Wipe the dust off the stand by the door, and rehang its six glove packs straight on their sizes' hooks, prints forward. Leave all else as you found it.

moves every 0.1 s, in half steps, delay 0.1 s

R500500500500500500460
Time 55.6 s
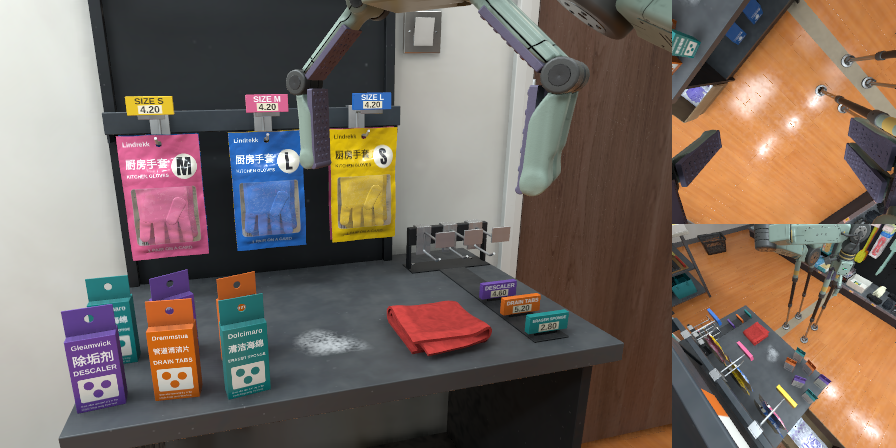C514 R508507316499600502583502445120e570468377

R502502505500504500460
R506506514501508503460
R512512529504518504500
R520518546506526505500
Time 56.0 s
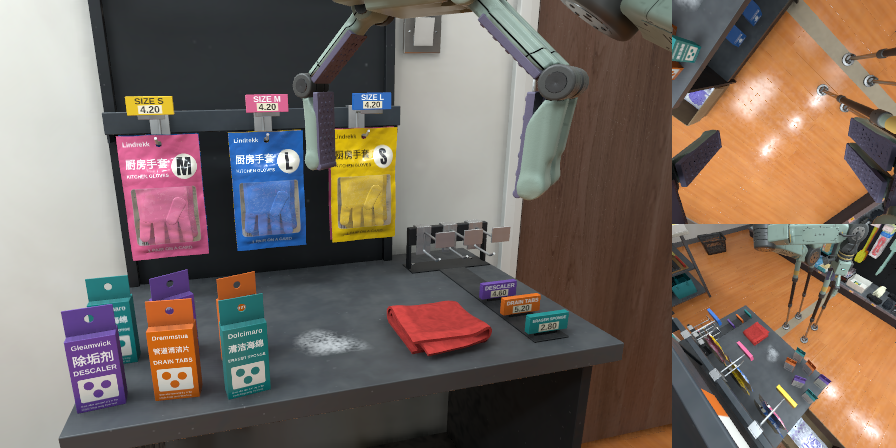C514 R509508318498600503581503441120e571469378

R523524556505532507500
R524524559507536508500
R526524560507536508460
R526524560507536508460e572508498
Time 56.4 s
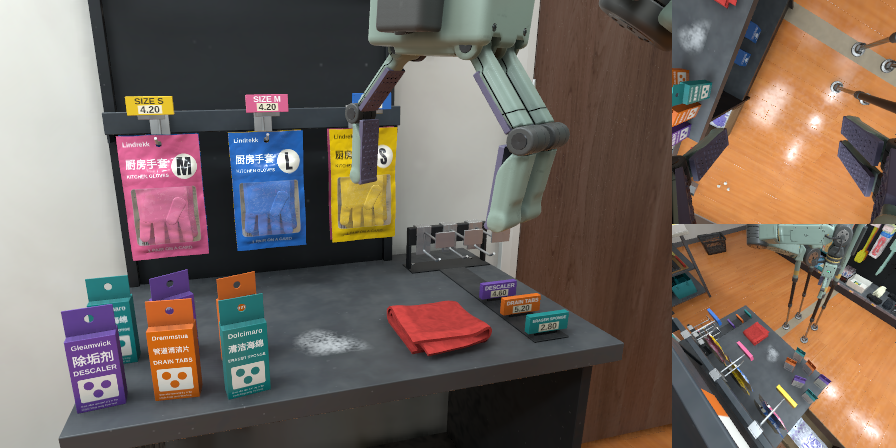C514 R514513330494599509563510423106e584471380

R525524562507536508460e572506496
R525524562506536510460
R524524559506534510466
R524526559505536512500
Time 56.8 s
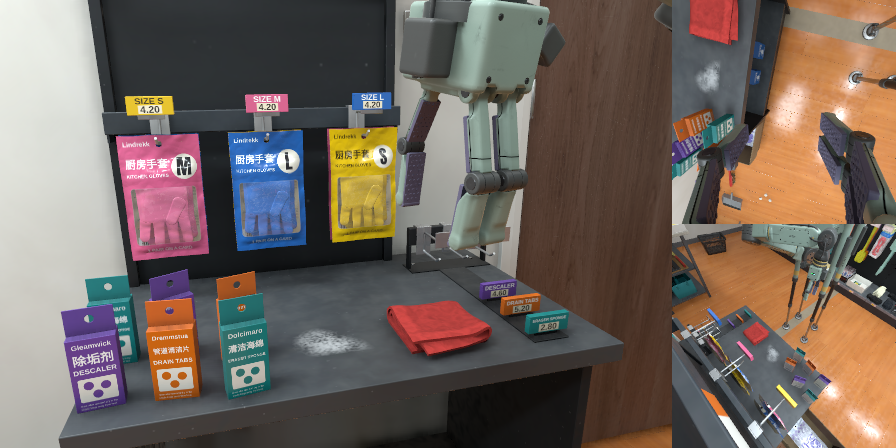C514 R520519343490598515540518410070e600474379

R524524559505536512500
R525524562505536512500
R526524560504534513500
R526524560504534513500e564520481
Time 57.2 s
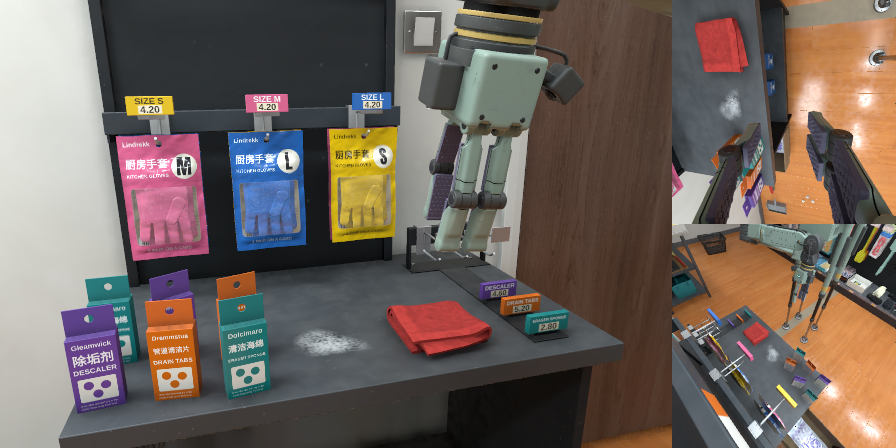C514 R525524356487597522513523404049e613479377

R526524560504534513500
R524524559504534513500
R526524560504534515500
R525524562503534517500
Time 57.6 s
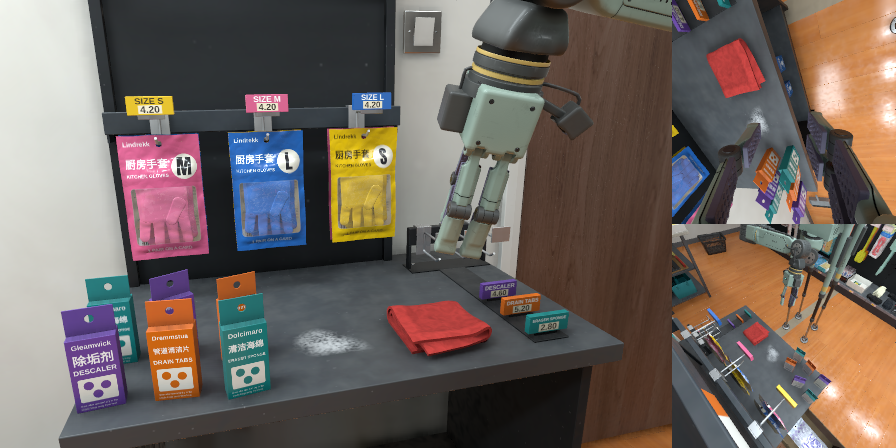C514 R530529369483594528486526404049e626484373

R524524559501534516500
R524524559501532516500
R524524559503532517500e544530475
R526524560502534519500
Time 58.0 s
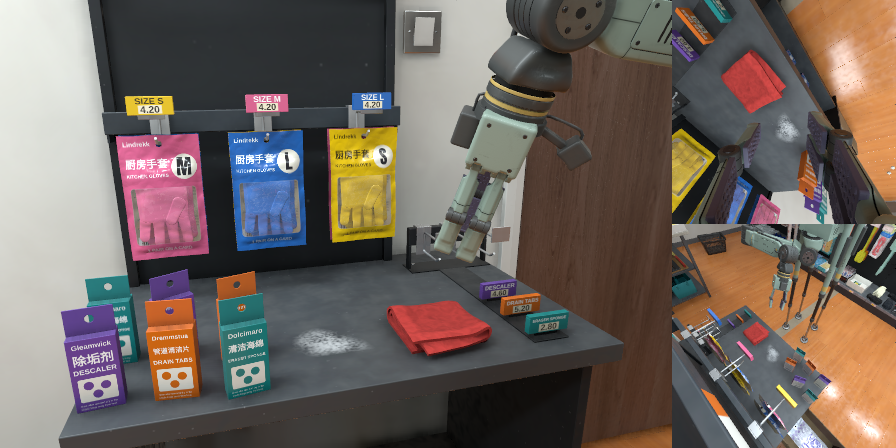C514 R536535382479592533460523411049e636492369

R524524559502534519500
R520528557502532519500
R518532554502532519500
R513534549500532518500
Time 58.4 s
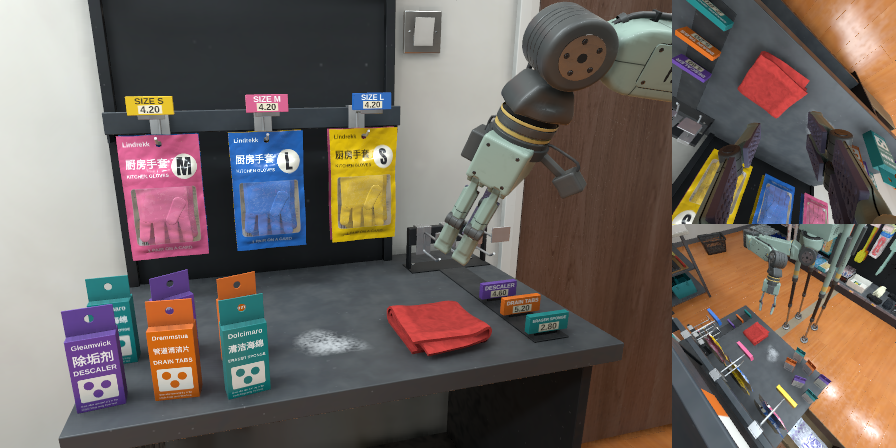C514 R540541395475588540436516425049e644501364

R508540542499532520500
R501548538501530521500e507548490
R495554533501530521500e501550494
R490556529498530521500
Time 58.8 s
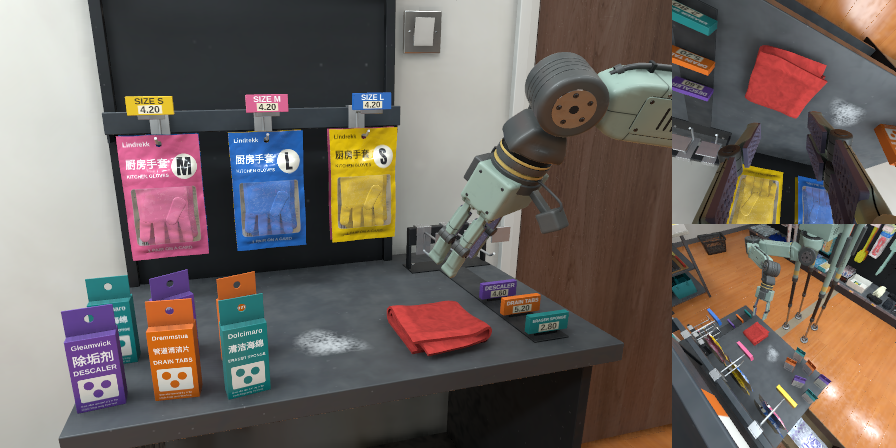C514 R542550404472584546419505442049e647511361

R487560525498530521500
R487560522498528521500
R487548518500524518500
R492534512500516513500
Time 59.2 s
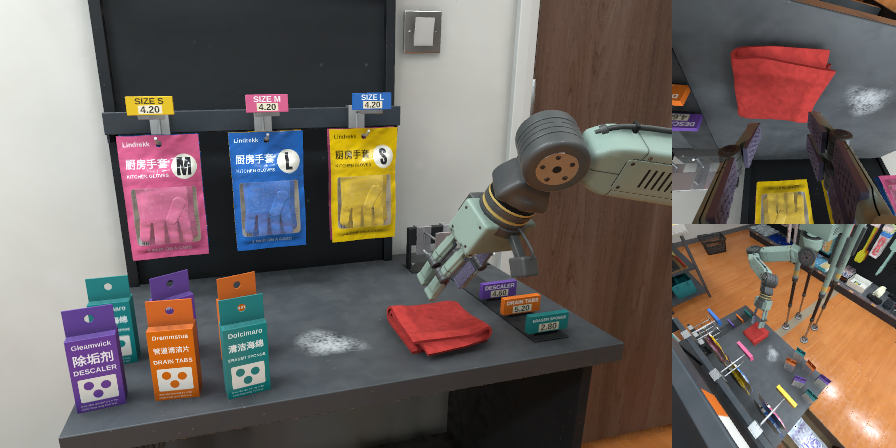C514 R539564410469580551408489463049e645528360

R496518504501508507500
R499508502
hold
R500500500
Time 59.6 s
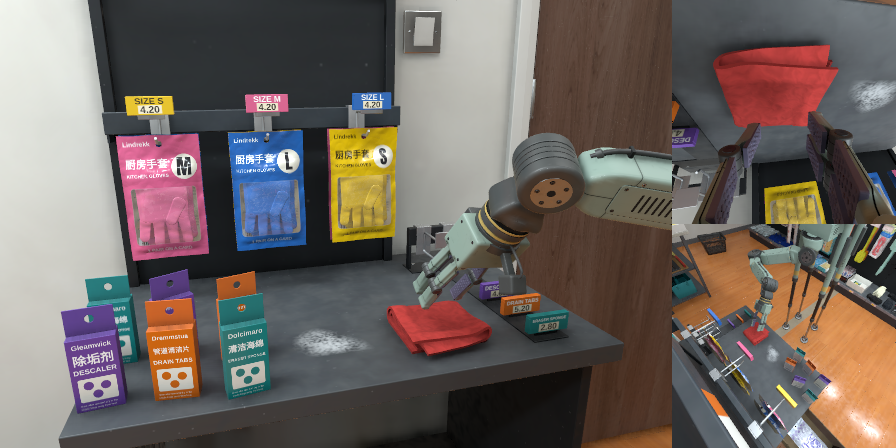C514 R538566411469579553407486466049e644531359

hold
R500506504
R498518508
R497528510
R497532514
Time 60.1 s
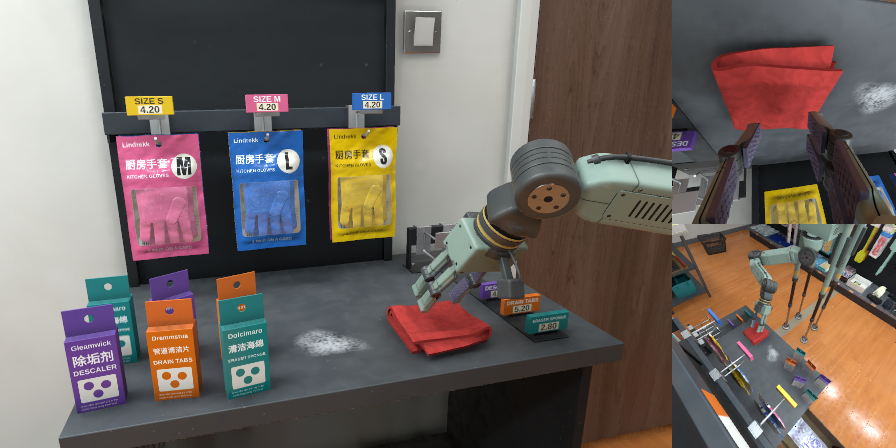C514 R538569412469579553407486466049e644532359

R497532514
R498530513
R498522508
R501512503
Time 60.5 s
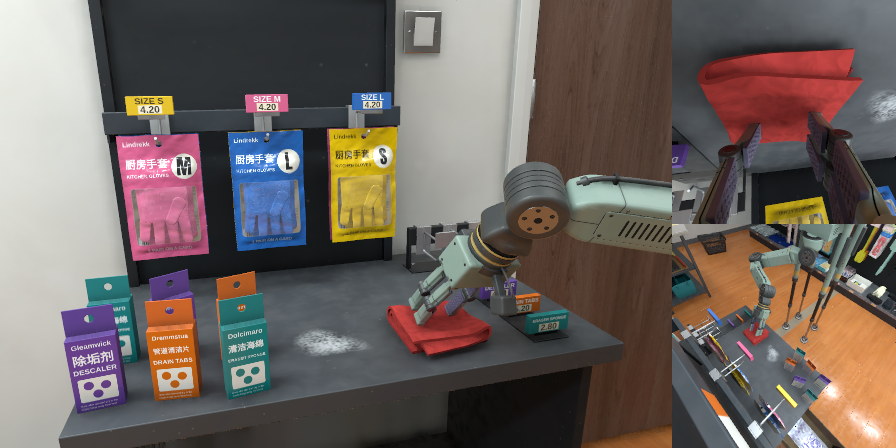C514 R537575415469579553407486466049e643536358

R500506500
R499504502
R499504502
R500504500500500500460
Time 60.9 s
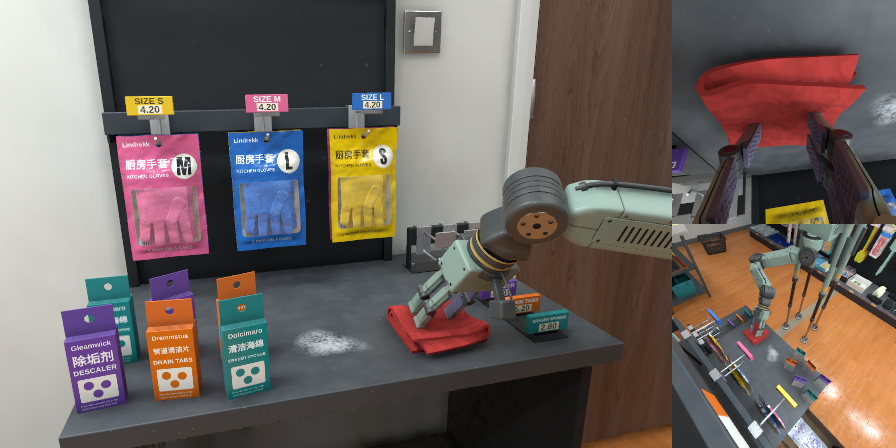C514 R537576415469579553407486466049e643537358

R500502500500500500490
R500502500500500500490
R500504500500500500490
R500504500498502499490
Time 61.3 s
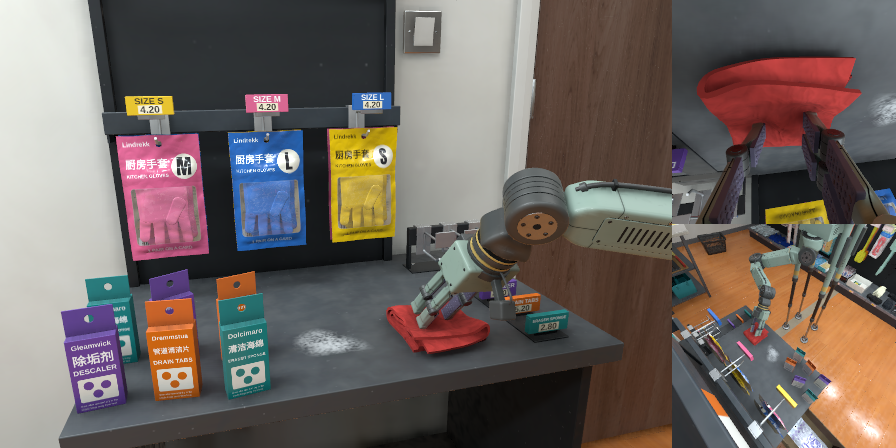C514 R537577415469579553407486466038e643537358

R500504500498502499490
R500504500500500500490
R500504500500500500490
R500506500500500500490
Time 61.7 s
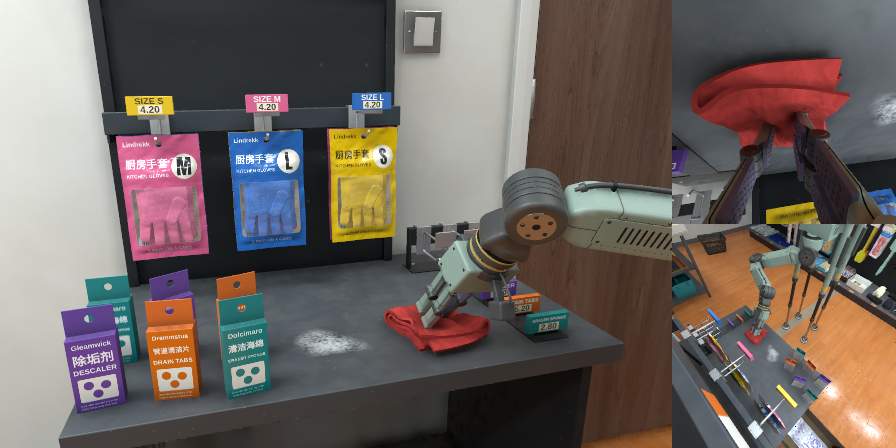C514 R537577415469579553407486466019e643537358

R500506500500500500491
R502504501498500499492
R502504501499500497494
R500506500499500497495
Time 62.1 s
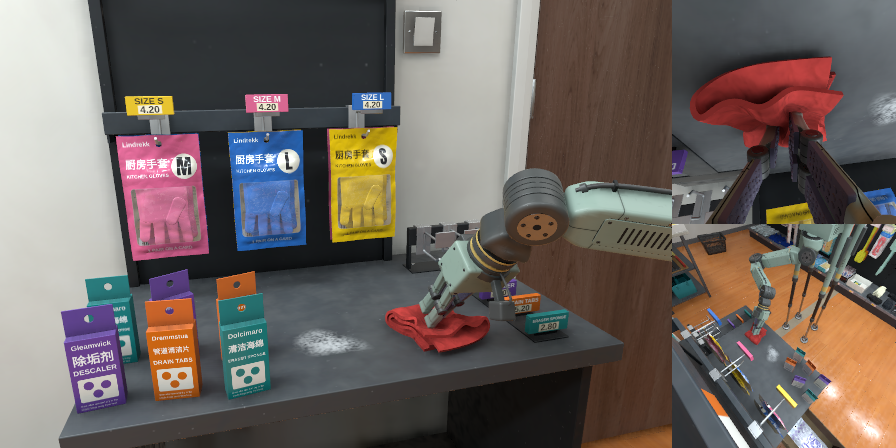C514 R537577415469579553407486466009e643537358

R500506500500500500495
hold
hold
hold
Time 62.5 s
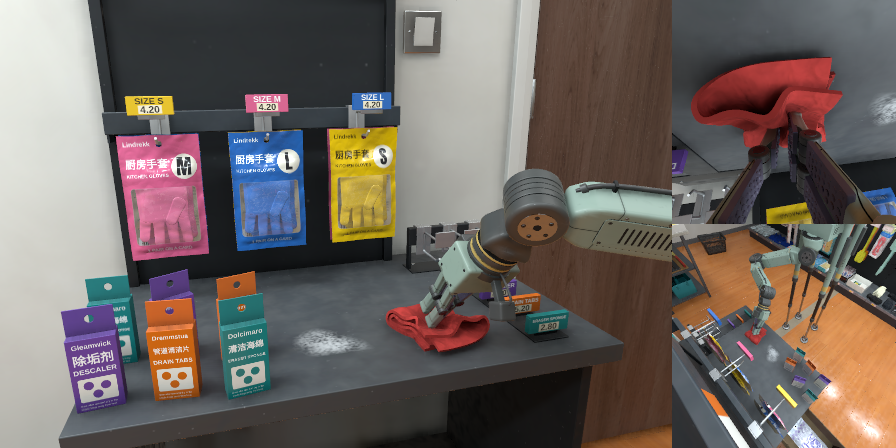C514 R537577415469579553407486466008e643537357

hold
R492506498
R476506495
R450506488
R426506483
R412506478
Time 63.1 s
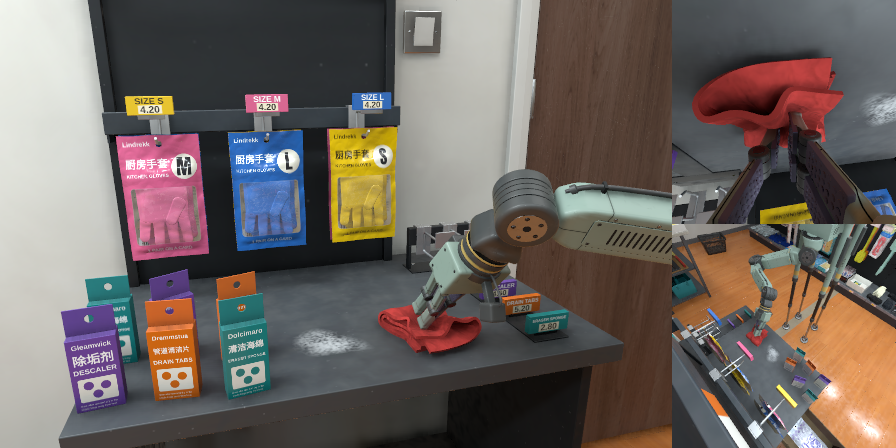C514 R532577414469579553407486467008e639539360

R409506476
R408506478500498500500
R404506476
R406506477
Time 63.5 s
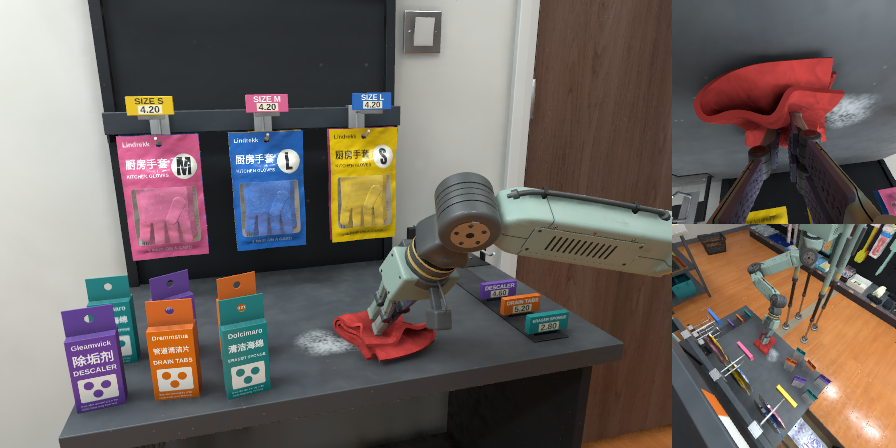C514 R514577409469579553407486466008e622542370

R406506477
R416506493502500501500
R431506517
R458506544502498501500
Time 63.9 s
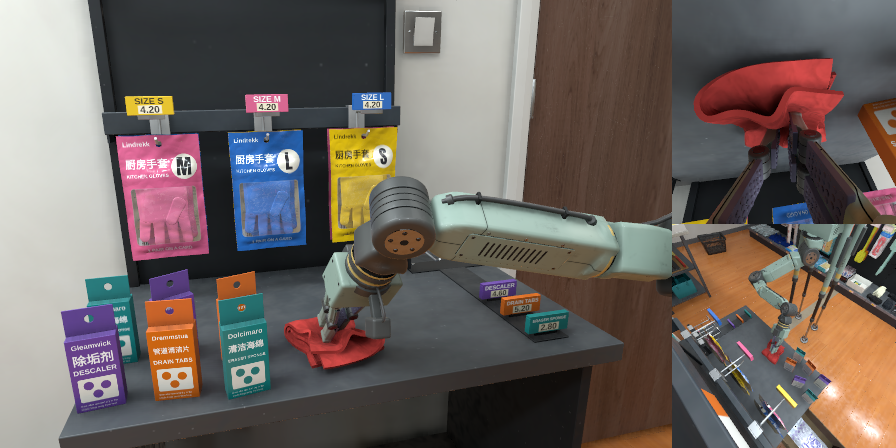C514 R495577406469578554407486466008e603544376

R485506562502498501500
R520506557
R552506540
R563506505498500499500
